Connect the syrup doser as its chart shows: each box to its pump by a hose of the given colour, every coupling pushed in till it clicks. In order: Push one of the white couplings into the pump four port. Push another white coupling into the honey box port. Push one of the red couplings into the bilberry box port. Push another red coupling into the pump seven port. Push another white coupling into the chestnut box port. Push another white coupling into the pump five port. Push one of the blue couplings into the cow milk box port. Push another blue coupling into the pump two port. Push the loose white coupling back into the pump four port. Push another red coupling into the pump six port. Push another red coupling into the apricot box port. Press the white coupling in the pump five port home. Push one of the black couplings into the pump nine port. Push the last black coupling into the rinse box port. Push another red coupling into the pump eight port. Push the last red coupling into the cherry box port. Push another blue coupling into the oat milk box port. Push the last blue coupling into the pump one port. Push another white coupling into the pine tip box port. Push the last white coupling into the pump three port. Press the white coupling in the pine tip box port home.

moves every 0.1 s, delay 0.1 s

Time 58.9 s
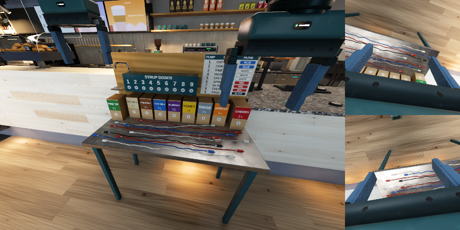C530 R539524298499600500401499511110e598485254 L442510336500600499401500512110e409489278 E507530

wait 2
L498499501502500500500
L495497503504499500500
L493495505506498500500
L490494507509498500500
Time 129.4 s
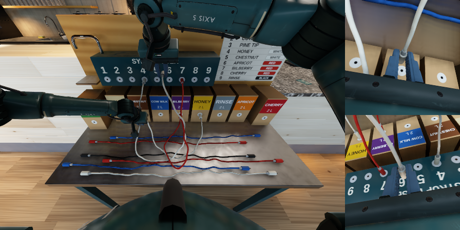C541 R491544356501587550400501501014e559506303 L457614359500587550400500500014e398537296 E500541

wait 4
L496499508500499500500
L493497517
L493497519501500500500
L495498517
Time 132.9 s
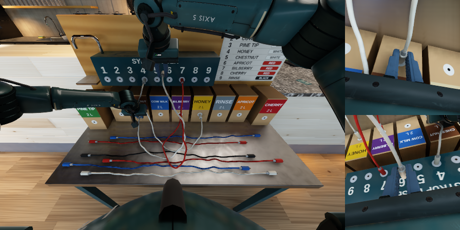C541 R491544356501587550400501501014e560506303 L454612371499587550400500499014e401536298 E500541

R500499499
hold
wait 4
L500499499
hold
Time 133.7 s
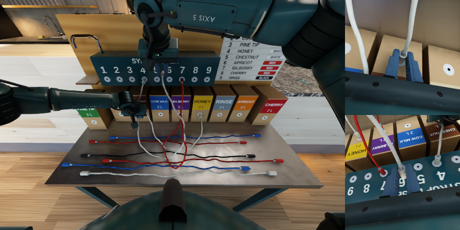C542 R491544356501587550400501501014e559506303 L454612371499586551400500499014e401536298 E500541

hold
hold
L500500500
hold
hold
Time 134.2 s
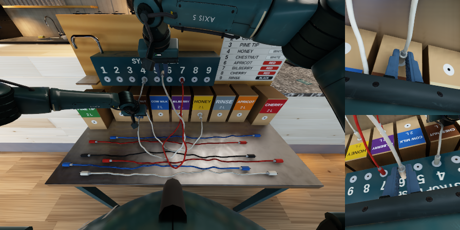C541 R490544357501587550400501501014e559506303 L454612371499586551400500499014e401537299 E500541

hold
hold
L500499499500500500512
L500498498
hold
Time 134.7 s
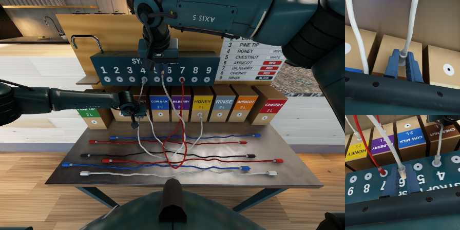C541 R490544356501587550400501501014e559506303 L454612370499586551400500499024e401536298 E500541

L499499499
hold
L500500501
hold
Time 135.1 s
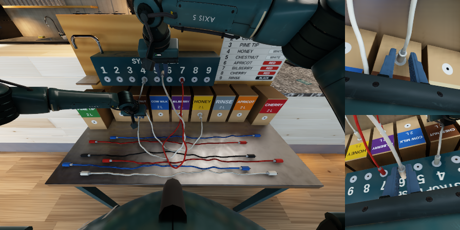C541 R490544357501587550400501501014e559506303 L454612370499586551400500499026e401536298 E500541

hold
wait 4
L500489495
L500478487
L500473476
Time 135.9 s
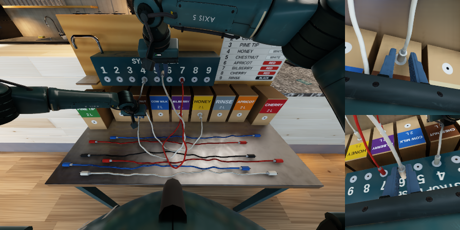C541 R490544356501587550400501501014e559506303 L454608369499586551400500499026e399534297 E500541

R499500500 L500475466
R495501501 L500477458
R491501501 L498479452
R488502501 L492480451500497500500e479489477
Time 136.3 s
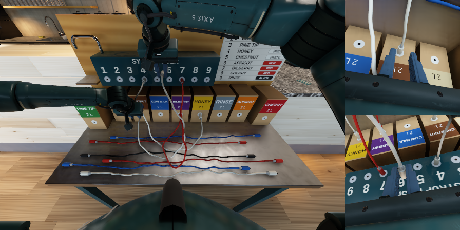C541 R489544357501587550400501501014e557506303 L454598353499586551400500499026e390528289 E500541

R485504502500499501500 L483482454500493499500e479490474
R483508504 L469489466499488500500
R482511505 L457495479498483500500
R484516507 L451499487498480500500
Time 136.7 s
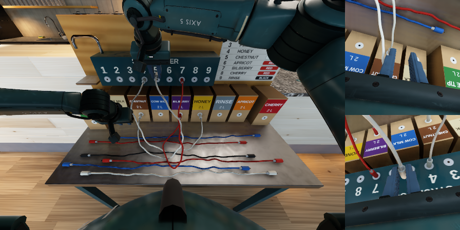C541 R482547358500587549400500500014e550508304 L444591336493586551401500486026e380527277 E500541

R488519508 L451500491499480500500
R493520509 L451500493500481500500
R497519508 L452500493500481500500
R499516507 L453501492499481500500
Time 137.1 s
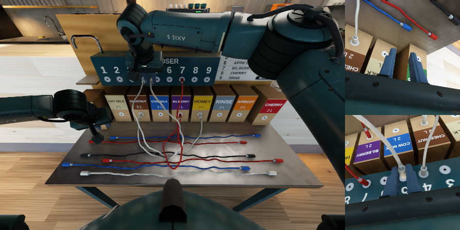C541 R478555362500587549400500500014e546513305 L423591332479586546409501458026e372531263 E500541

R500513505 L457500493499483500500
R500510504 L466500495499487500500
R500507503 L476500496500491501500
R501504502 L487500498500495501500
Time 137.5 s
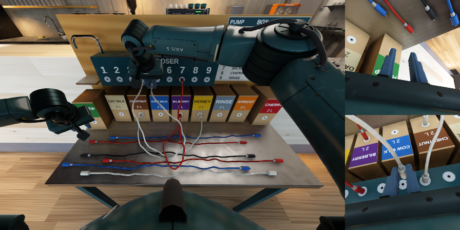C541 R478560364500587550400500500014e546516306 L406591329470587539421500438026e369534255 E500541

L496500499500498500500
hold
L501500500
hold
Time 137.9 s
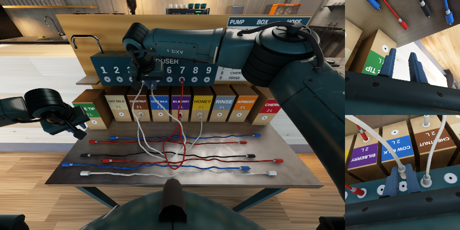C541 R478561364500587550400500500014e546516306 L404591329468587538423500436026e369535255 E500541

hold
hold
R500500499
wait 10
R504498509501500500500
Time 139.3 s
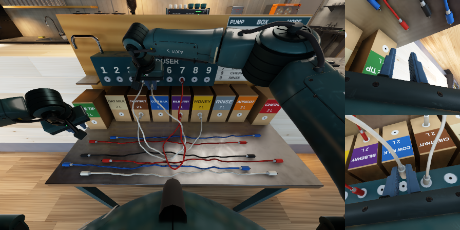C541 R478561364500587550400500500014e546516306 L404591329468587538423500436026e369535255 E500541

R508497517502500500500
R508498520502500500500
R506498518502499500500
R503499514
